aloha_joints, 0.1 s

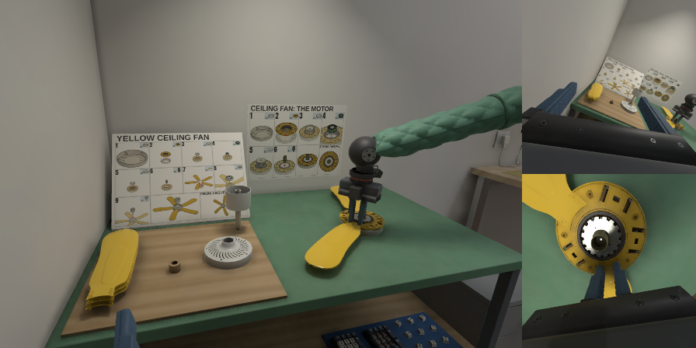R joints 72 76 -97 113 76 -69 -55, 609 -479 45, 0 0 -100, -100 -9 0, 17. L joints -23 -3 21 144 -109 48 -40, 508 285 213, 91 -41 8, -42 -89 20, 110. Torso joints 757. Base. Camera 277 292 416, 66 -69 -29, -72 -69 3
[-0.400, -0.058, 0.368, 2.507, -1.906, 0.830, -0.702, 1.00, 1.257, 1.327, -1.687, 1.977, 1.327, -1.212, -0.967, 0.15, 0.757, 0.000, 0.000, 0.000]

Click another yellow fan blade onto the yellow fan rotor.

[-0.398, -0.059, 0.366, 2.507, -1.910, 0.830, -0.700, 1.00, 1.239, 1.316, -1.693, 1.961, 1.316, -1.192, -0.967, 0.15, 0.756, 0.000, 0.000, 0.000]
